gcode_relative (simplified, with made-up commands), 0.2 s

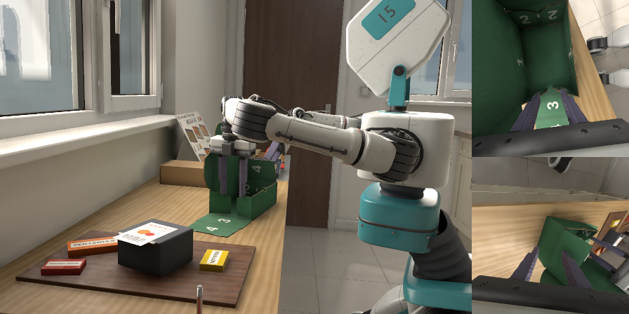R 510 -137 882, 21 63 -75, -23 78 58, 56. L 504 106 862, 2 -10 -100, -100 -5 -1, 51. Base. Camera -40 1168 1163, 45 -88 -16, -89 -46 3

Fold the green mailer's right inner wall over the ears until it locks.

T1 G91 G1 X-1.8 Y21.2 Z-11.0 A3.8 B-0.1 C1.0 S56.4
T2 G91 G1 X-0.4 Y0.0 Z-0.2 A0.0 B0.0 C0.0 S52.3
